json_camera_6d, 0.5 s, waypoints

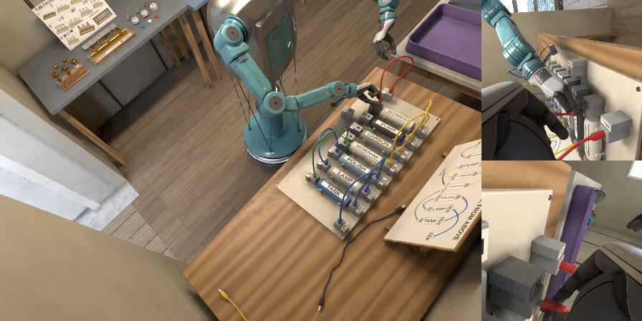R 606 -258 1220, 80 60 6, 56 -78 28, 3, tips 15 35 124, 16 60 125, 7 45 62. L 657 -466 1225, 56 81 17, 80 -58 14, 17, tips 15 -24 124, 15 -70 125, 7 -43 74. Base. Camera 1147, -20 -46 -87
{"right": {"position": [0.606, -0.258, 1.220], "rotation": [-0.216, 0.191, 0.957, 0.560, -0.779, 0.282], "gripper": 0.003, "thumb": [0.015, 0.035, 0.124], "index": [0.016, 0.060, 0.125], "middle": [0.007, 0.045, 0.062]}, "left": {"position": [0.657, -0.466, 1.225], "rotation": [-0.216, -0.058, 0.975, 0.802, -0.580, 0.143], "gripper": 0.017, "thumb": [0.015, -0.024, 0.124], "index": [0.015, -0.070, 0.125], "middle": [0.007, -0.043, 0.074]}, "base": [0.000, 0.000, 0.000]}

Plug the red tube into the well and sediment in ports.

{"right": {"position": [0.605, -0.261, 1.217], "rotation": [-0.236, 0.179, 0.955, 0.561, -0.777, 0.284], "gripper": 0.006, "thumb": [0.015, 0.033, 0.124], "index": [0.016, 0.063, 0.125], "middle": [0.007, 0.045, 0.063]}, "left": {"position": [0.657, -0.466, 1.225], "rotation": [-0.216, -0.058, 0.975, 0.802, -0.580, 0.143], "gripper": 0.017, "thumb": [0.015, -0.023, 0.124], "index": [0.015, -0.070, 0.125], "middle": [0.006, -0.043, 0.074]}, "base": [0.000, 0.000, 0.000]}
